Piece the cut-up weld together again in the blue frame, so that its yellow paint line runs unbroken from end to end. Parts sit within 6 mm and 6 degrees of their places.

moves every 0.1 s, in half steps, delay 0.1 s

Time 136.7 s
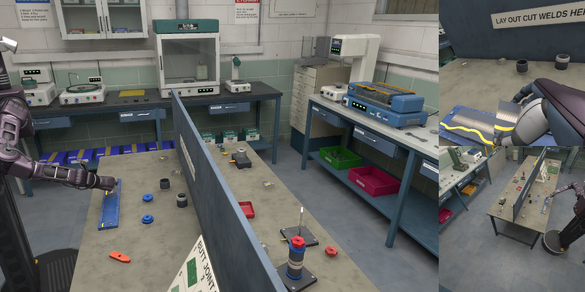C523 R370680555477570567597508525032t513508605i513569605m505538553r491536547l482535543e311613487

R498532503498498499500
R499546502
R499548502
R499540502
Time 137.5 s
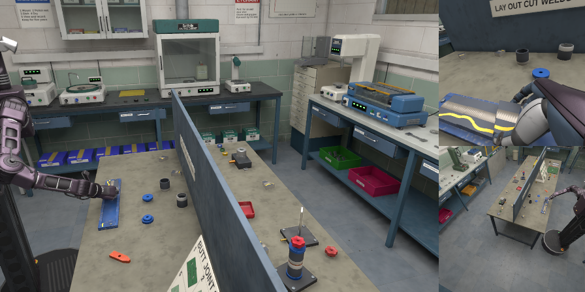C523 R370692555477571567596508525032t513508605i513569605m505538553r491536547l482535543e309625491

R499500502
hold
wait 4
R497498500
hold
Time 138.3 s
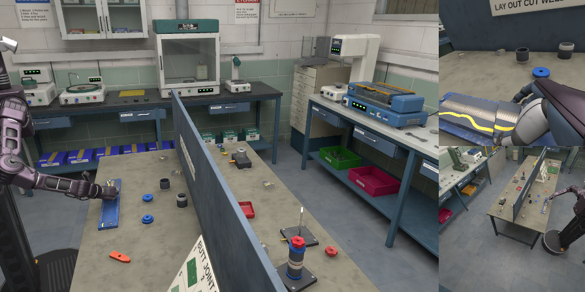C523 R370693555477571567596508525032t513508605i513569605m505538553r491536547l482535543e309625491

hold
hold
R500500503
R501502506
R500506507502500501500
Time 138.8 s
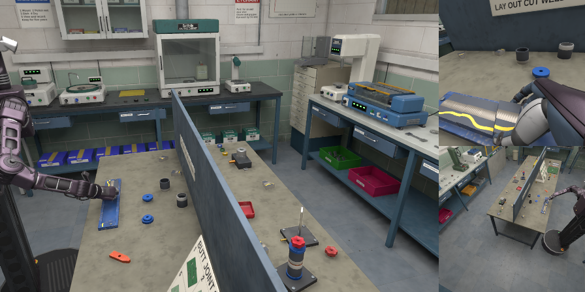C523 R370693555477571567596508525032t513508605i513569605m505538553r491536547l482535543e309625491

R498508506t504521497i501480497
R499506504
R502502504500500497500
R502500504501500496500
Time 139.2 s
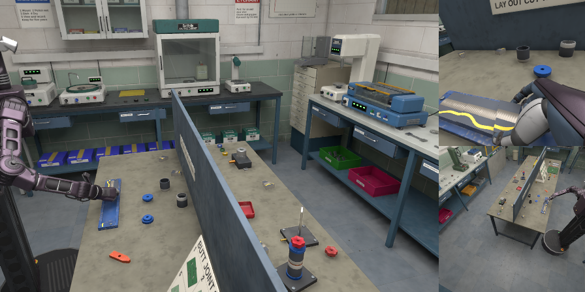C523 R370694556476570567596508526032t515508605i512569605m505538553r491536547l482535543e309627492

R499502504502500491500t500521497
R496502502503502490500
R496502502502502491500
R498504503502500494500
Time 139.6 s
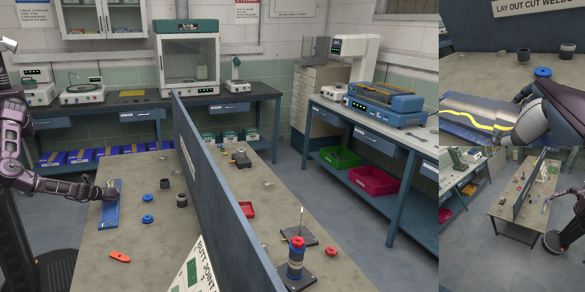C523 R370695556481570568597502525032t514508605i512569605m505538553r491536547l482535543e306630493

R498506503
hold
R499500502
hold
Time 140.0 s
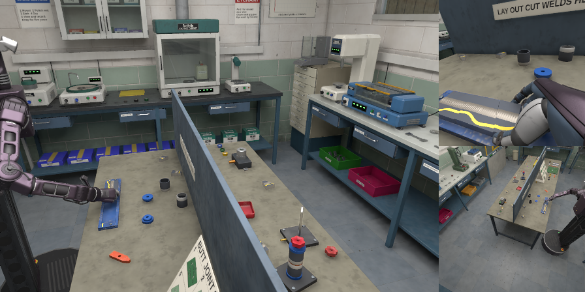C523 R370696556482570569597500525032t514509605i512569605m505538553r491536547l482535543e304632494

Rt500521497
hold
Rt500518498i502483498
Rt501507500i501493500
Rt501499500i500501500
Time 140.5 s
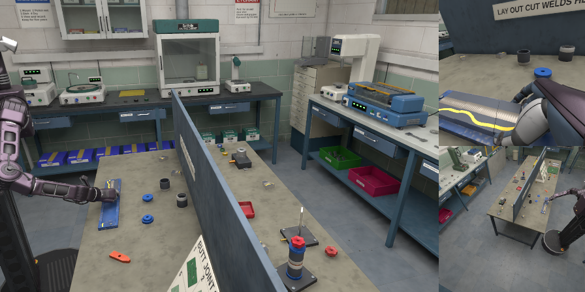C523 R370696556482570569597500525032t513509605i513569606m505538553r491536547l482535543e304632494

Rt501497500i499503500
Rt501496500i500504500
R500500503
Rt500496500i500505500m500500501r500500501l500500501
R499490502t499495500i500506500m500499505r500498503l500500502
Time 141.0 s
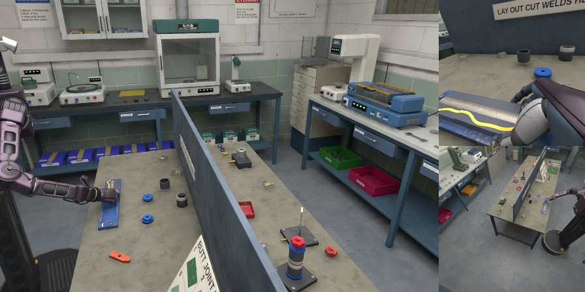C523 R370696556482570569597500525040t514504605i513574606m505538553r491536548l482535543e304632494

R499476502r500499503l500499503
R502458501m500500505r500498505l501498505
R507446500m500500505l500499503
R521434496m500500505r500500503
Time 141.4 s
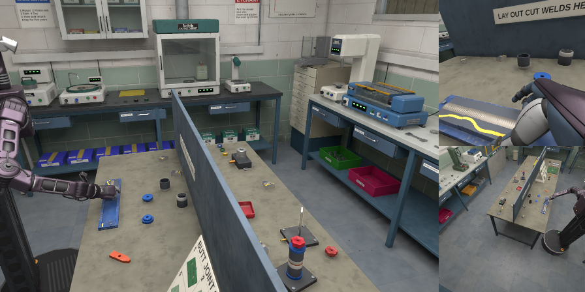C523 R370689556482570569597500525046t513499605i512579606m505537559r491534553l482533548e306626491

R540426490500498500500r500500502l500500501e534440485
R556438485e540458497
R564460481498498499500r500500502l501500501
R555484484500498500500l501500501
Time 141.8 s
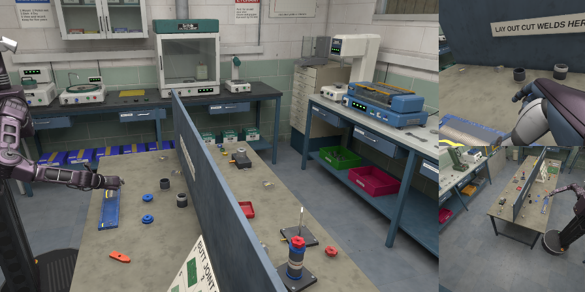C523 R380677553481571568596500527046t513499605i512579606m505537562r491534555l482533549e313617490

R541498489
R522506494
Rl500499501
R499500502
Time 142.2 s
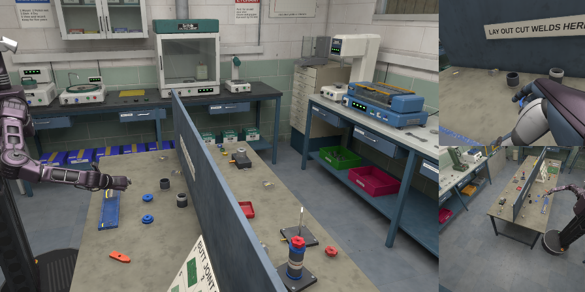C523 R386677551480570568596500527046t513499605i512579606m505537562r491534556l482533549e316620492

hold
hold
B500500502
B502498509
B504495520
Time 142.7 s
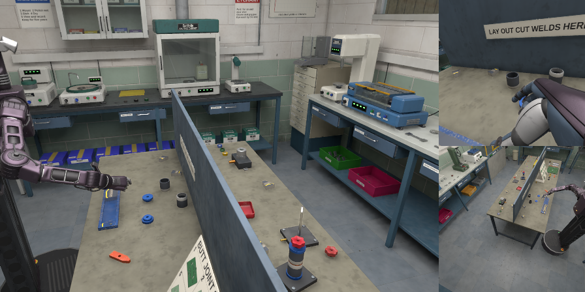C523 R386677552480570568596500528046t513499605i512579606m505537562r491534556l482532550e317620493

B507492532
B509489543
B512487553
B514485562
